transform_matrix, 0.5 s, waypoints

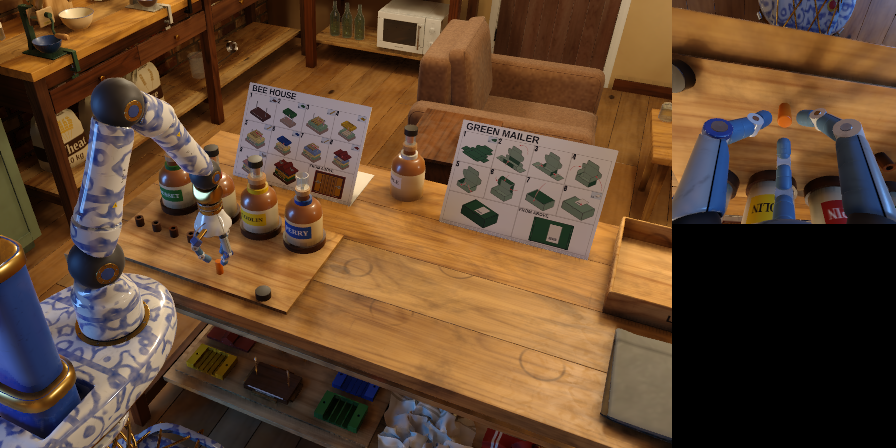R 387 -65 69, 1 0 -100, 37 93 0, 34, tips 0 -24 147, 22 13 147, -22 12 146. Base. Camera -624 -884 1118, 72 34 -60, 43 -90 0
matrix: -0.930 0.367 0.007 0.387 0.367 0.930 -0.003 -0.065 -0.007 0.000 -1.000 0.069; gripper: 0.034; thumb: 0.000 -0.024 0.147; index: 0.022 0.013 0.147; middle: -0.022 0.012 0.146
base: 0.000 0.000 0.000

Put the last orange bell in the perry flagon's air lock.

matrix: -0.930 0.367 0.006 0.386 0.367 0.930 -0.003 -0.065 -0.007 -0.001 -1.000 0.056; gripper: 0.017; thumb: 0.000 -0.015 0.146; index: 0.014 0.008 0.147; middle: -0.015 0.009 0.146
